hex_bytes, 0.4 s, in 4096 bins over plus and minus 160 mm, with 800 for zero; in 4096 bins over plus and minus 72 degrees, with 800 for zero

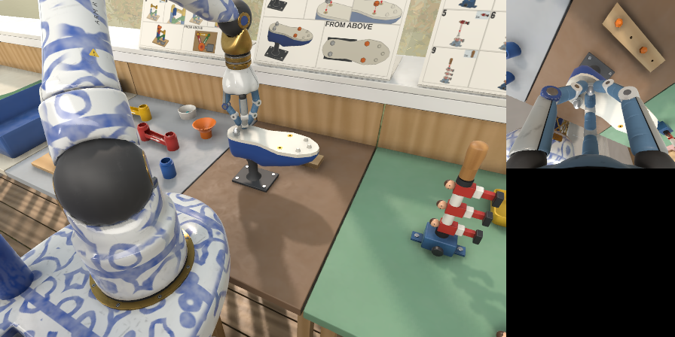R -54 421 740, -1 100 1, 92 1 -38, 10, tips 0 -13 147, 11 7 146, -12 6 146. Base. Camera 589, -4 61 79, 100 7 0

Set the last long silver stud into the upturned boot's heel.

7FA80A7E87FB800825FFF80079D83587783C84D79783B857800800800
